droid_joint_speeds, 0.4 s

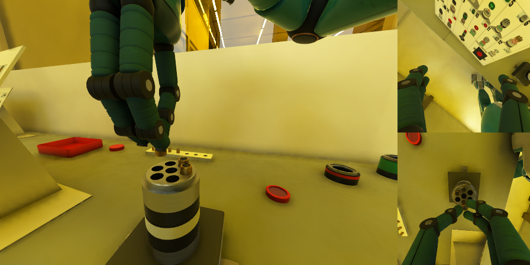R joints 105 47 -60 125 103 -98 -43, 329 -51 163, 0 -1 -100, -82 57 0, 2, tips 0 -10 146, 12 12 148, -12 6 146. L joints 115 105 -59 124 -65 100 -41, 361 329 308, 24 0 -97, 0 -100 0, 126, tips 0 75 145, 12 -74 147, -12 -74 147. Torso joints 447. Base. Camera 191 -38 191, 89 -39 -22, -40 -91 0

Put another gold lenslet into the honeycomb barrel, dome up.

[-0.02, 0.01, 0.00, 0.02, -0.01, 0.01, 0.00, 1.00, 0.000, 0.000, 0.000, 0.000, 0.000, 0.000, 0.000, 0.000, 0.000, 0.00, 0.00, 0.00, 0.00, 0.00, 0.00, 0.00, 0.00, 0.000, 0.000, 0.000, 0.000, 0.000, 0.000, 0.000, 0.000, 0.000, 0.000, 0.000, 0.000, 0.000]
